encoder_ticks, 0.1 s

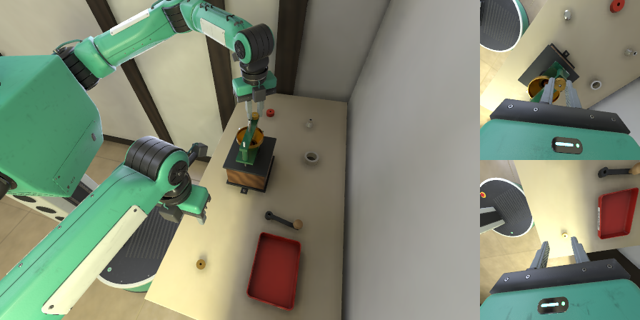R joints 109 45 -99 111 -76 90 -12, 531 -190 1002, 0 0 -100, 97 -23 0, 45. L joints 106 27 -97 79 104 -93 -16, 669 135 1024, 0 0 -100, 93 37 -1, 22. Torso joints 555. Base. Camera 688 -379 1474, -9 60 -80, 100 7 -6
3287,2558,927,3309,1184,3067,1917,45,3253,2357,941,2952,3232,995,1862,22,555,0,0,2048

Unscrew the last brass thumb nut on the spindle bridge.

3286,2557,926,3308,1184,3067,1917,45,3270,2352,912,2948,3250,1008,2197,0,555,0,0,2048
